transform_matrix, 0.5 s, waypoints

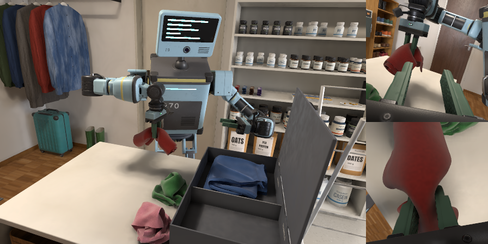R 431 -138 1020, 0 0 -100, 86 -52 0, 21. L 387 192 1063, -3 -99 14, -100 4 1, 40. Base. Camera 1465 -135 1467, -93 11 -35, 10 99 4
right matrix: 0.517 0.856 0.004 0.431 0.856 -0.517 0.000 -0.138 0.002 0.003 -1.000 1.020; gripper: 0.021
left matrix: 0.014 -0.999 -0.034 0.387 0.143 0.035 -0.989 0.192 0.990 0.009 0.143 1.063; gripper: 0.040
base: 0.000 0.000 0.000

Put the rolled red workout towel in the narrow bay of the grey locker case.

right matrix: 0.512 0.859 0.004 0.431 0.859 -0.512 0.000 -0.138 0.002 0.003 -1.000 1.021; gripper: 0.018
left matrix: 0.013 -0.999 -0.034 0.387 0.143 0.036 -0.989 0.192 0.990 0.008 0.143 1.063
base: 0.010 0.020 0.044
